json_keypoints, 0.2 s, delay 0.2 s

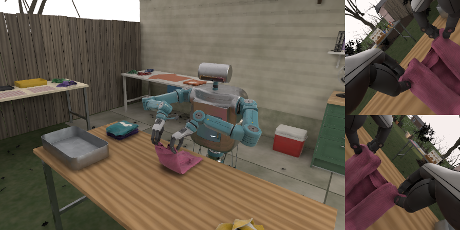R 585 -79 978, 20 6 -98, 93 29 21, 2, tips 16 40 122, 20 57 124, 4 56 124. L 583 59 977, 20 -6 -98, -94 27 -21, 1, tips 16 -40 123, 21 -57 125, 4 -56 125. Base. Camera 1425 732 1576, -72 -60 -34, -65 76 2
{"right": {"points": [561.2, -86.4, 1095.7, 574.6, -82.4, 976.1, 594.9, -76.1, 980.5], "thumb": [16.0, 39.7, 122.5], "index": [20.4, 56.6, 124.3], "middle": [4.2, 56.2, 123.9]}, "left": {"points": [559.2, 65.5, 1094.4, 573.3, 61.6, 974.9, 593.3, 55.7, 979.3], "thumb": [15.8, -40.2, 123.2], "index": [20.7, -56.8, 124.6], "middle": [4.3, -56.2, 125.2]}, "base": [0.0, 0.0, 0.000]}

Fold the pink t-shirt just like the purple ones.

{"right": {"points": [561.3, -86.4, 1095.7, 575.5, -82.2, 976.2, 594.2, -76.3, 980.3], "thumb": [16.3, 45.4, 120.5], "index": [20.8, 52.2, 123.2], "middle": [4.3, 54.5, 123.2]}, "left": {"points": [559.3, 65.6, 1094.4, 574.0, 61.5, 975.0, 592.8, 56.0, 979.1], "thumb": [16.6, -47.3, 120.9], "index": [20.7, -50.8, 122.6], "middle": [3.8, -53.5, 123.5]}, "base": [-24.1, 0.0, 0.000]}
